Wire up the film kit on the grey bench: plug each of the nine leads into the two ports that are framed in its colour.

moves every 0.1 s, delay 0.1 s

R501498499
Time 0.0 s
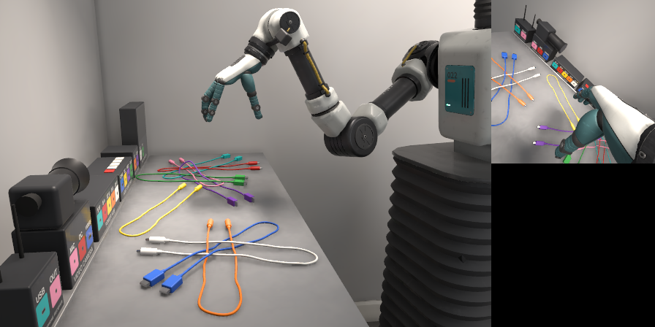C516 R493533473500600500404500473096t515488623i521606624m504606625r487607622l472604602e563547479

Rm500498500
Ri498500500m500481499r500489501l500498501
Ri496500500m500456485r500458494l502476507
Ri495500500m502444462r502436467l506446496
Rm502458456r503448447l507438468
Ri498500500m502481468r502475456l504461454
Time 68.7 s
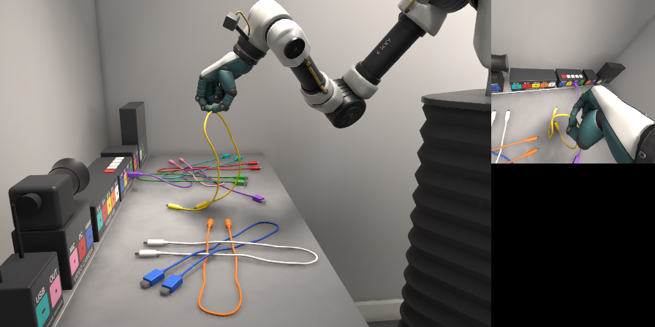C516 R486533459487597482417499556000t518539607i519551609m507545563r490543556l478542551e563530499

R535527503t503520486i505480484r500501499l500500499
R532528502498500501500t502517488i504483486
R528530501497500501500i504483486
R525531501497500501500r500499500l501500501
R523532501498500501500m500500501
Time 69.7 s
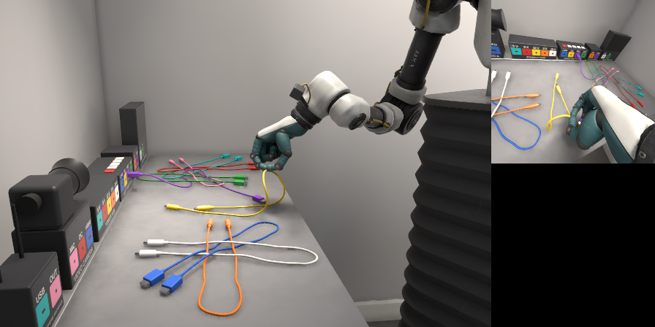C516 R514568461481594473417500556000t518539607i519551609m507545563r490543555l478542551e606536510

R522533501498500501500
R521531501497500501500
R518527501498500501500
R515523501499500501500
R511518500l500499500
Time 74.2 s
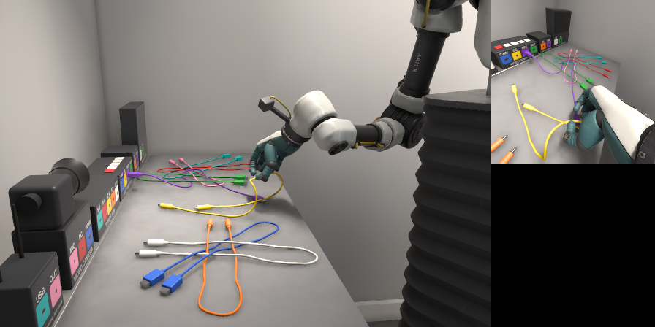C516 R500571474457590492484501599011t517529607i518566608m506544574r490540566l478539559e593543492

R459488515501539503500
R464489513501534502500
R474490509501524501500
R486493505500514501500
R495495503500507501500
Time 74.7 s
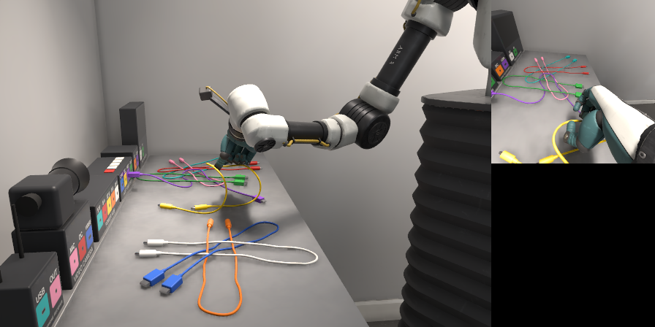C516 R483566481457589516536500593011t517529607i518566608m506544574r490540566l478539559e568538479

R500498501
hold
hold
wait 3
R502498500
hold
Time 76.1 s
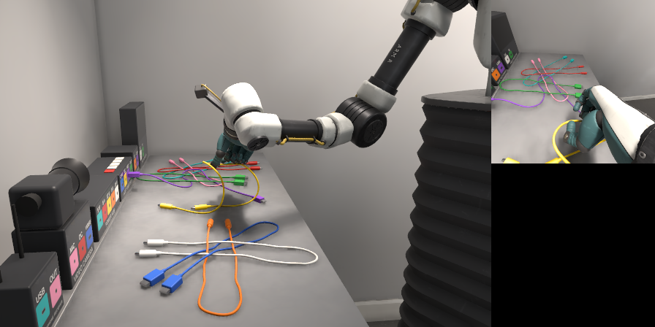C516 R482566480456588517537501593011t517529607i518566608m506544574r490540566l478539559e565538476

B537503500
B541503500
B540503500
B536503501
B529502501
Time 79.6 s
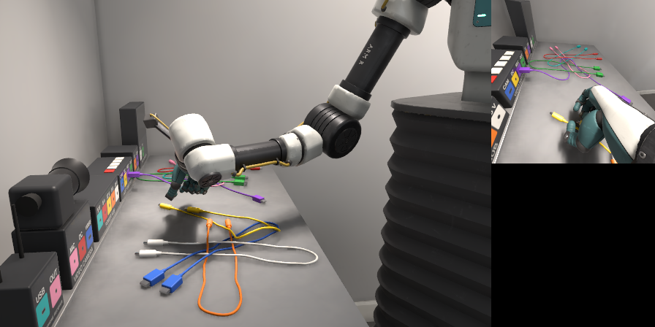C516 R459579462457588518539500592012t517528607i518566608m506544574r490540566l478539559e545538456

R485511507501508501500
R483516508500509501500
R488516506500507500500
R494514503500504500500
R499510500
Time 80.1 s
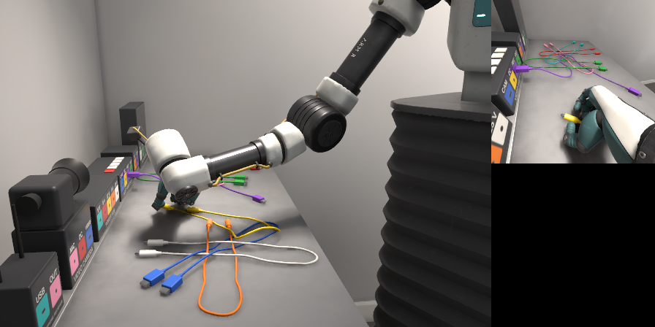C516 R452587466459588524550499586014t517527607i518568608m506544575r490540566l478539559e536533449

R501505499t500505500i500495500
R502505499
Ri500495500
Ri501495500
Rt500501500i501495500
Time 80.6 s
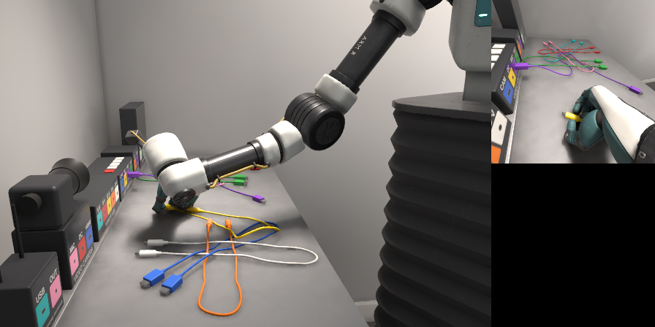C516 R452588466461589524550499586006t517532607i518562608m506544574r490540566l479539559e535533448

Rt500501500i501495500
Rt500503500i500495500
Rt500503500i500495500
Rt500504500i500495500
Rt501504497i501494497m500500499
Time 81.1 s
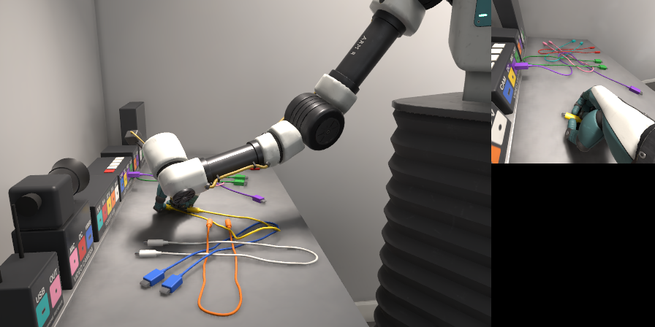C516 R452588466461589524550499586001t517534607i518556609m506544574r490540566l479539559e535533448

Rt502517488i504483487m500500497r500500498l500501498
Rt504528478i507474476r500500497
Rt505531475i508472473m500500497l501500497
R501504499t505533473i508471472m500500497r500500497l500500497
Ri508470472m500500497r500500497
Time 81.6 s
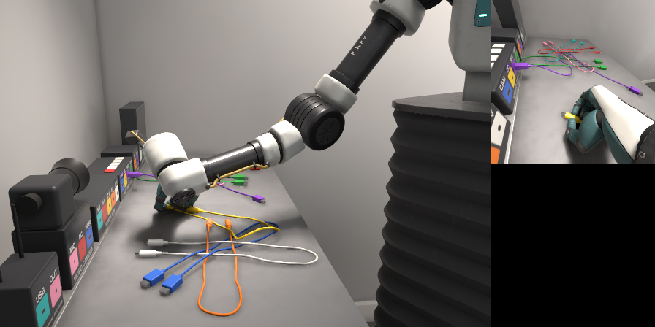C516 R453588466461589524550499586000t518535607i519556608m506544570r490540563l480539556e535533449

R501502499m500500497r500500497l500500498
R501499499i508469471m500500497r500500497l500501498
R501492500
R501484500m500500497r500501497l500501498
R502478500t505530474i508469472m500500497
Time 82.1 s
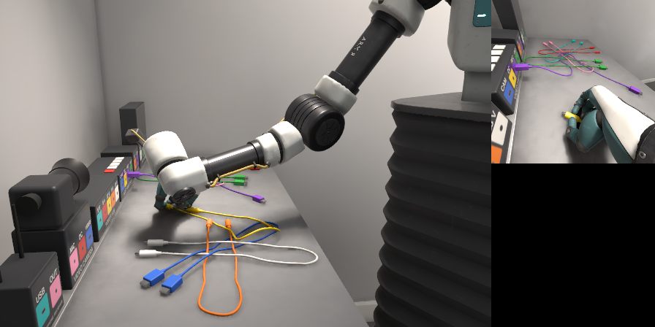C516 R452585466460588524550500586000t518536607i519557609m506544566r490540559l479540553e536533450

R502478499t504526478i507472476r500501497l500501498
R501483499t503523482i506474481m500500497l500501498
R501489500t502519486i505478485r500501497
R501494500t502516489i504481488m500501498r499501499l500501499
Rr499502499
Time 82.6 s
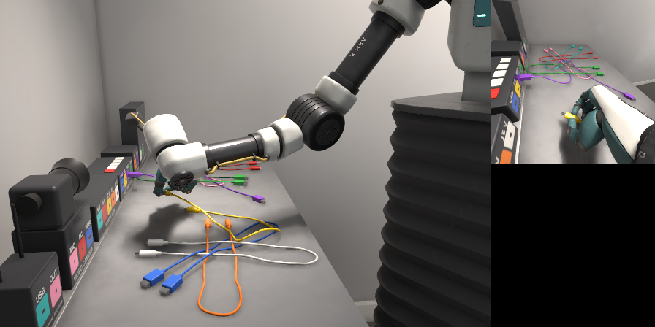C516 R452578466459588524550500586000t518535608i518556609m506544562r490542555l478542550e536533452

hold
hold
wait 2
R502492499500496500500
R503486499500490500500
R504483499500481500500
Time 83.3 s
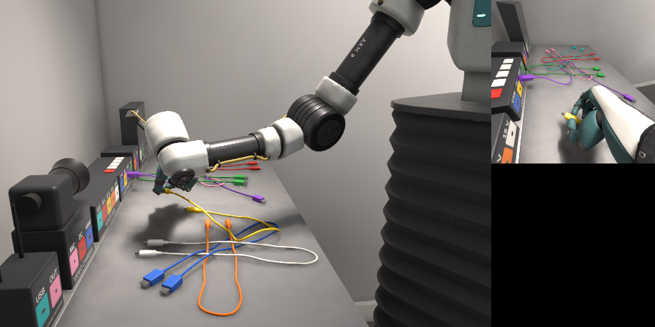C516 R453576465458588521544500590001t518534608i519555609m506545562r490543555l478542550e538535454

R505485498500474500500
R506502497500470500500
R506521497500470501500
R505532497500477501500t502520487i504482487m500500501r500500501l500500501
R503532498500484500500t502523484i505479484
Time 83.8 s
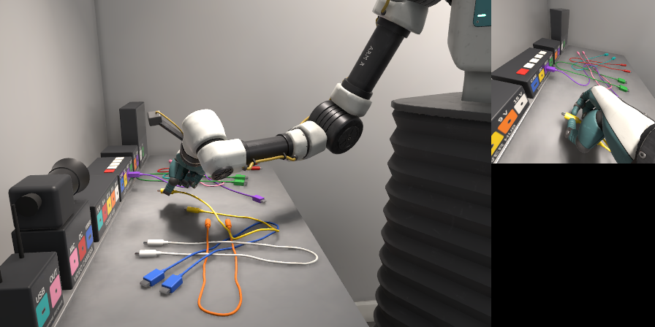C516 R455581463453588499497500600001t518534608i519555609m506545562r490543555l478542550e553539469

R501524498500492500500t503526481i506477481
R501514499t503529478i506475478
R501505499
Rt503525481i506478482m500501499r500501499l500500499
Rt502521486i504480486
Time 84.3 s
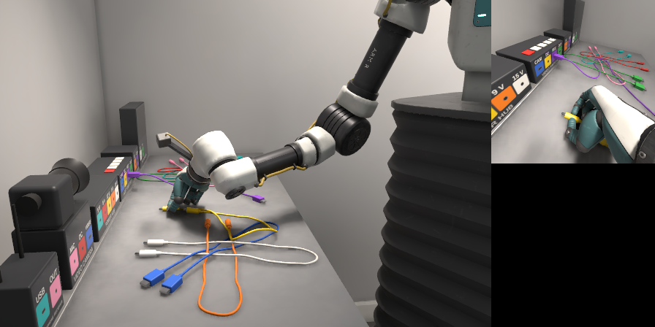C516 R455588463453588495489500599001t518534608i519556609m506545562r490543556l478542551e555540469

Rt502524483i505478483
R500499499500500500500t503527480i506476480l501500501
Rm500500501
hold
R501499500
R500498499
hold
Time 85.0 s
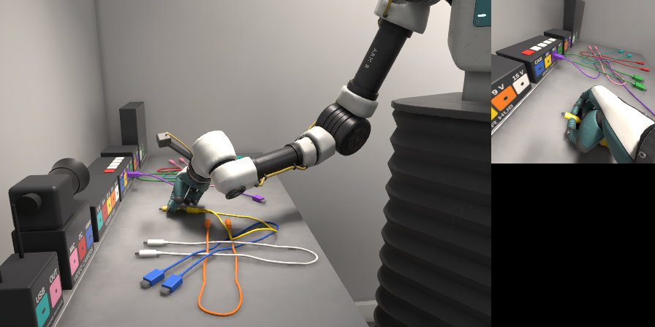C516 R455588463453588495489500599001t518534608i519555609m506546563r490544555l478542551e555540469

hold
hold
R501499500t503526481i506476481
Rt501514492i503487492
Rt500499500i500499500
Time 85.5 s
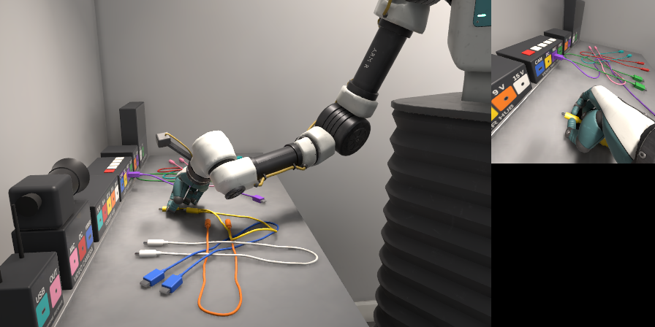C516 R455588463453588495489500599001t518534608i518555609m506546563r490544555l478542551e555540469

Rt500497500i500502500
Rt500495500i500505500
Rt500490500i499512499m500499503r500498502l500499502
Rt499493500i499510499m500499506r500499503l500499503
Rt499498499i499505499r500498507l501498506
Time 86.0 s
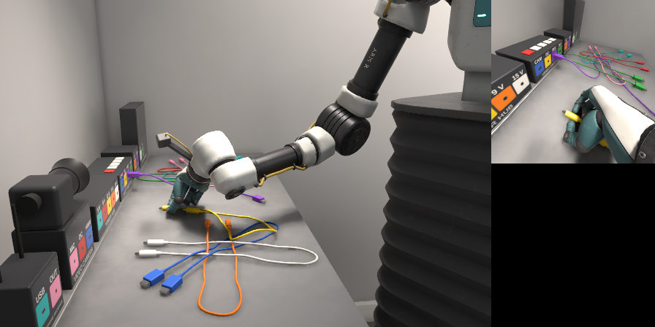C516 R455588463453588495489500599015t518525608i518565608m506545565r490542557l478541552e555540469

Rt500503499m500500506r500499504l500499503
R501499499t500503499m500500505r500497504l501497504
R501501500m500499505r500498504l501499503
R501503500r500499504l501499503
R501502500r500501503
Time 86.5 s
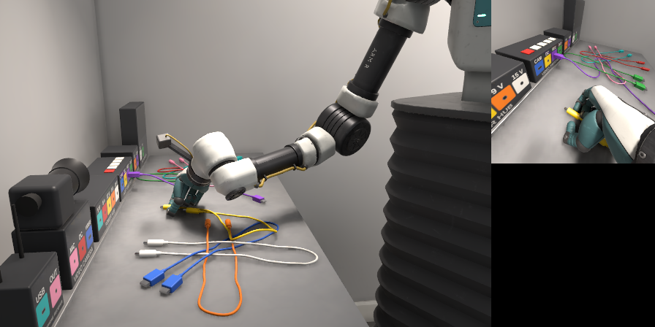C516 R455589463453588495489500599012t518528606i517566608m506544573r490539564l479539558e555540469

Rm500500501l500500501
R501502500
hold
hold
R501501501500508499500
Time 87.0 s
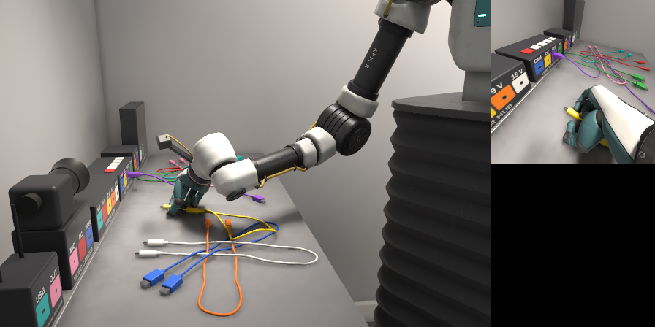C516 R455589463452588496491500600011t518528606i518565607m506544574r490540566l479539559e555540469

R500501503499515499500t499505501i500495501
R500501502500511499500
R501501500500504499500t500504500i501496500
Rt500502500i501495500
Rt500502500i501495500
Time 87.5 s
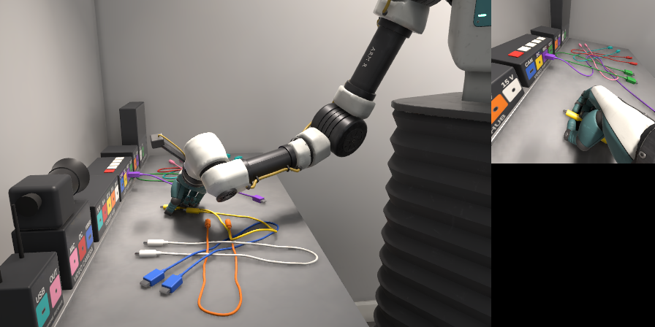C516 R455589464453588501503500600004t518533606i518560608m506544574r490540566l479539559e552540465

Ri500495500
Rt499500500i499500500
Rt501511494i502489493m500500499r500500499l500501499
Rt503523485i505479484m500500497r500500497l501500498
Rt504530477i507473476l501500497
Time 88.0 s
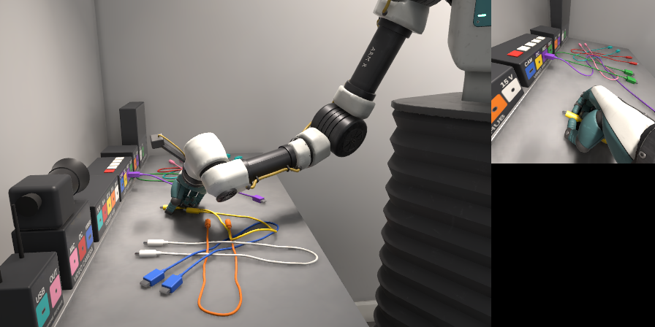C516 R455589464453588501503500600000t518535605i519556607m506544573r490540565l479539558e552540465

Rt504529479i506474478m500500497r500500497l501501497
Rt505530478i507472477m500500497r500500497l501501497
Rm500500497r500500497
R501499500t504528478i507471476m500500497r500500497l500500498
R501496500i507471475m500500497r500500497l500500498
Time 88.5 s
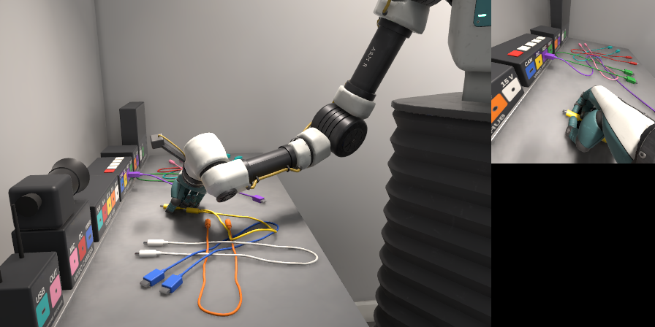C516 R455589464453588501503500600000t518537605i519557607m507544568r490540560l479540554e552540465

R501490500
R500483499t504524481i507473478m500500497r500501497l500501498
R501478499t503521485i506476482m500500497l500501498
R501478500t502517489i505479486r500501497
R501483500t502513492i504482489m500500497l500501498
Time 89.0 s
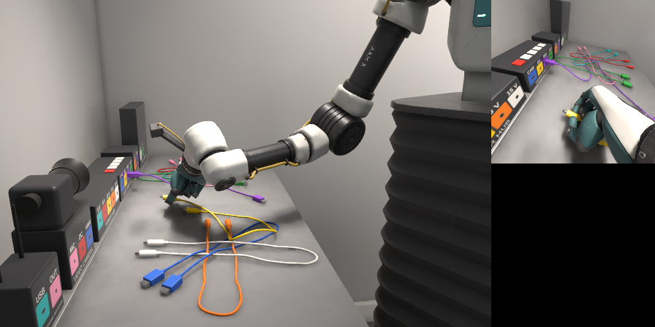C516 R455581464453588501503500600000t518537605i519557607m507544564r490541556l479541551e551539467

R500489499t501512493i503484490m500501498r499501499
hold
hold
R501498500t502514492r500502500l500500501
hold
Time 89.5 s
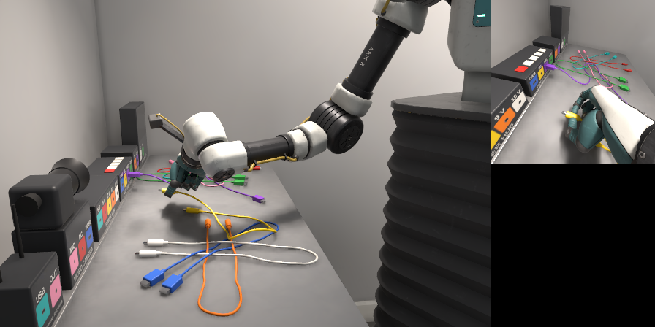C516 R455579464453589501503500600000t518535606i520556608m507545562r490542555l478542550e551539468

R501497499
R499492496
R496484491500498499500
R492476483500496498500
R488474476501495497500
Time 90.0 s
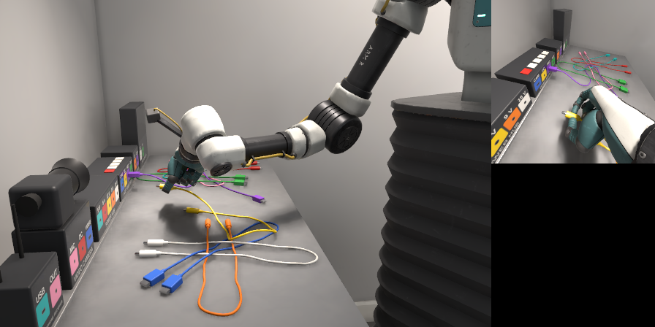C516 R453573460455589500501501600000t518535606i520556608m507545562r490543556l478542551e548538466

R484485469501493496500
R482501467501493496500
R481515472501494497500
R482521479500495498500t502516491i502484489m500500501
R486518489500497499500
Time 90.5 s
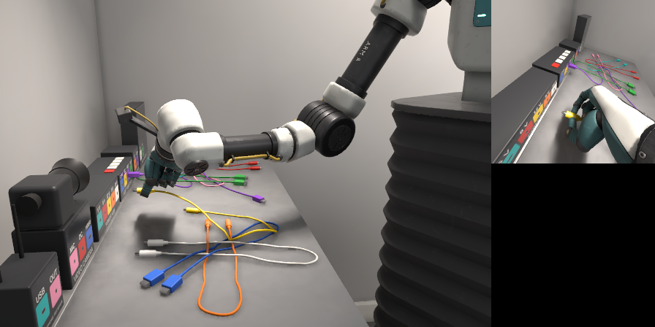C516 R443576446461592496489499599000t518535606i520556608m507545562r490543556l478542551e541536449

R491511496t503519488i503481486
R496504499t503522486i504479484
Rt503519489i503482487m500501499l500500499
Rt503514492i503485490
hold
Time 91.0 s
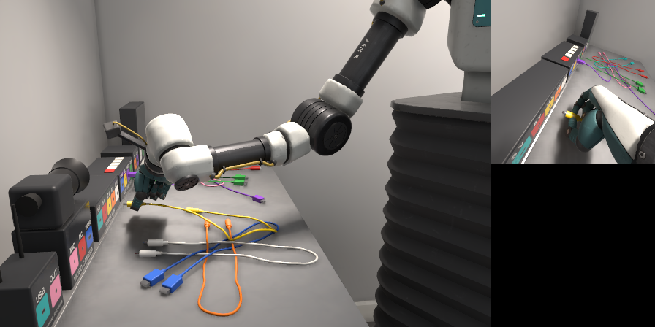C516 R440579444461592496489499599000t518535606i519556607m507545562r490544555l478542550e539535447

Rl501500500
hold
R500498500
R495497500500500499500
R489497499500500498500
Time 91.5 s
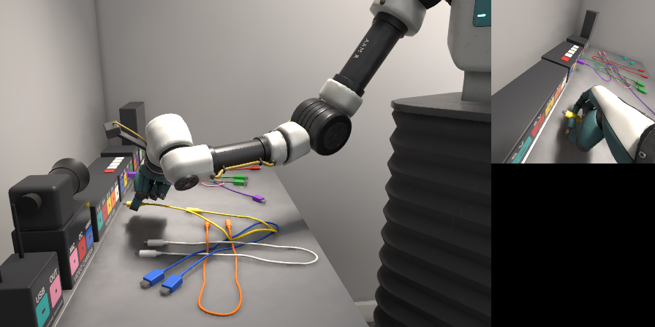C516 R439579444462592496489499599000t519535605i519556607m507546562r490544555l478542550e538534446

R488497499
R491498499
R494498499
R495497499
R495497499
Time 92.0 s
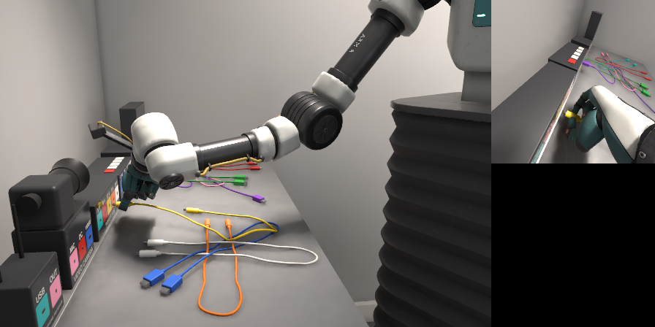C516 R434579444463593496488500599000t519535605i519556607m507546562r490544555l478542550e533530443

R496498500
R497498500
R496497499
Rt502518490i504483487m500499501l500500501
Rt503521488i505480485
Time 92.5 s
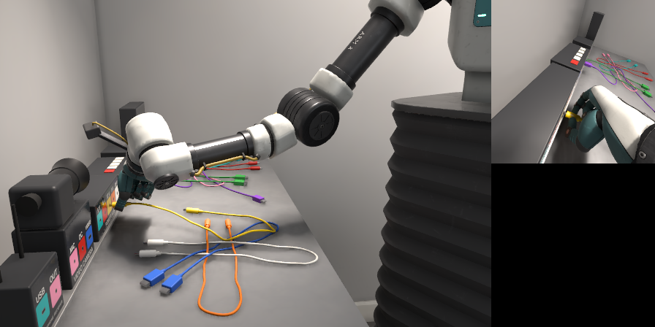C516 R432579444463593496489499599000t518535605i519556607m507545562r490544555l478542550e531529441

Rt504523485i506477482
Rt504526482i506475479
Rt505530478i507472474
R497496498
R495496498499500500500t506530477i508471473
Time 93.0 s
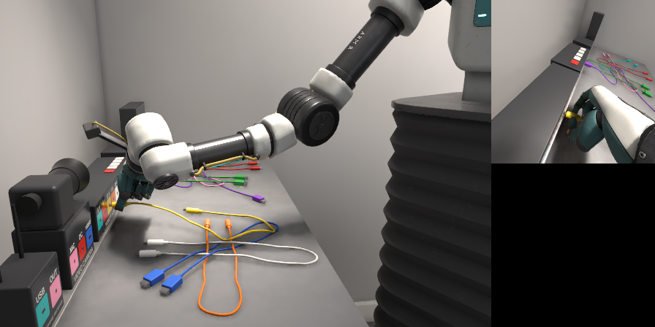C516 R432579444463593496489499599000t517537606i518557608m507545563r490544556l478542551e531529441

R494496497
R493495497
R491495497
R490495497500500501500
Rt507528476i508469473
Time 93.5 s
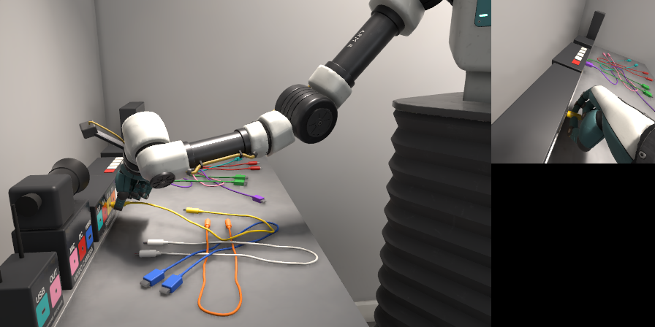C516 R431579443464593496489500599000t515538605i518558608m507545563r490544556l478542551e529527440

hold
hold
R491495497
R490495496
R489495496500499502500
R489495496
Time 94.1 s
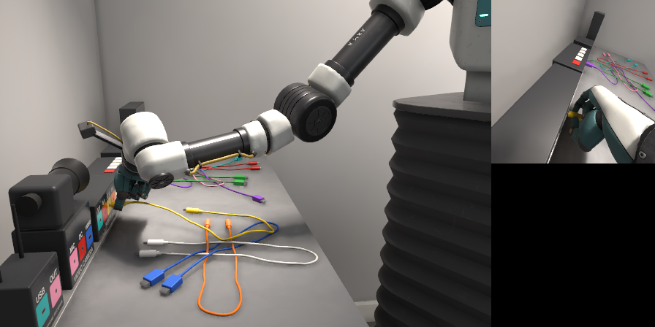C516 R431579443464593496490500599000t513539604i518559608m507545563r490544556l478542551e528526439

hold
hold
R489495496499498501500
R487495495
hold
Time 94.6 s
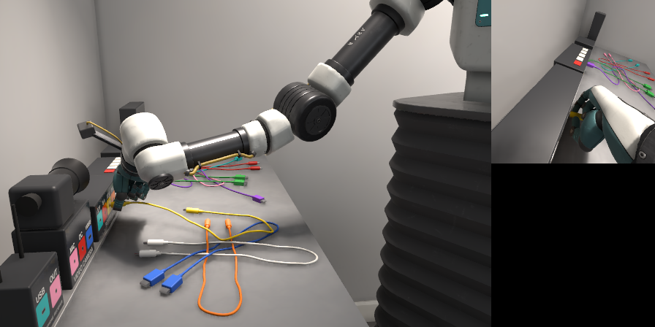C516 R429579443463593495489500599000t513540604i518560608m507545563r490544556l478542551e528526439

R491494496500499500500
R494494496
hold
R494494497t507521484i506473481
R497496498t502508495i502489495
R500497500500500500500t500499500i500501500
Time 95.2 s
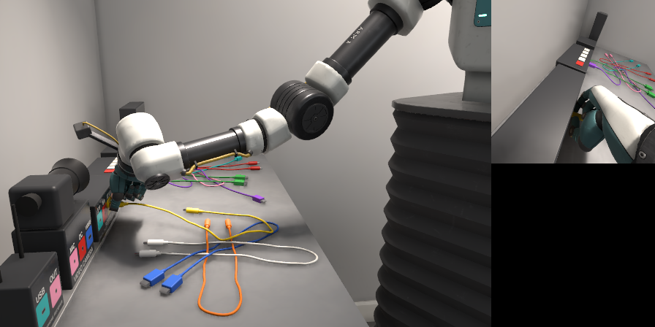C516 R429579443463593496489500599000t513539604i518559608m507545563r490544556l478542551e527526439

R501498499t500497500i500503500
Rt500496500i499505500
R501496499
R503492500t500494500i499506500m500500502r500499501l500499501
R507486502t502494501i499505499m500499506r500497503
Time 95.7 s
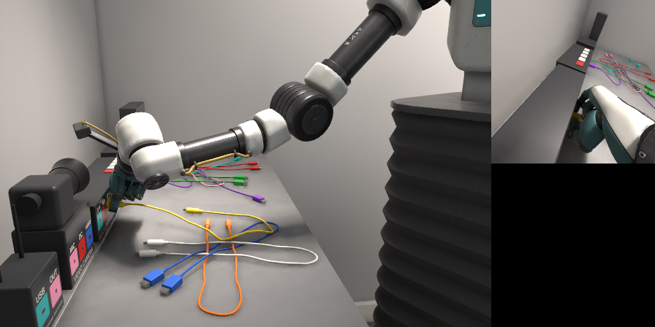C516 R429578442463593496489500599005t513535605i518564608m507545563r490544556l478542551e528526439

R513481503500501500500t504495501r500496505l501498505
R525477504500504501500t504497502i500499500m500500506r500498506l501499504
R538476506500506502500m500500506l501499506
R551482510500509503500r500500503
R559489513500512504500r500500502l501499504
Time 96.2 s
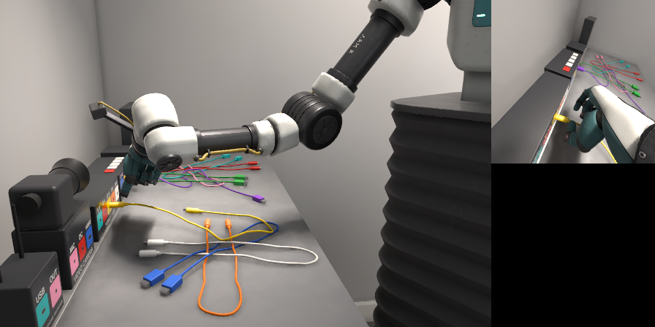C516 R441568445461592498495500600011t517529606i517566608m507544572r490540562l478540557e539535449

R564497513500513504500m500500502r500500502l500500502
R563504513500512503500r500500502l500500501
R556515512501511503500r500500502
R546524510501510503500
R532525507501507502500
